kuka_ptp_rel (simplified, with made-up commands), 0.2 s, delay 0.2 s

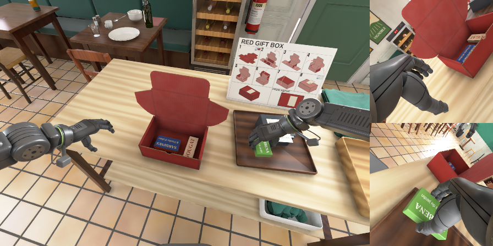R joints 84 62 -113 87 131 -51 -88, 469 -283 866, 1 0 -100, 1 100 0, 50, tips 13 5 105, 18 67 105, 4 67 105, -10 67 102, -23 67 92. L joints 62 86 -86 123 63 -21 14, 453 272 941, 20 -13 -97, -80 55 -24, 66, tips 13 0 104, 17 -78 105, 4 -79 105, -10 -79 102, -23 -80 90. Torso joints 752. Base. Head 0 50. Camera 130 0 1417, 64 0 -77, 0 -100 0

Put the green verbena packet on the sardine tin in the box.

R: PTP_REL {A1 0.01, A2 0.05, A3 0.13, A4 0.08, A5 -0.10, A6 -0.09, A7 0.14}
R: GRIP(34.7)
L: GRIP(66.2)
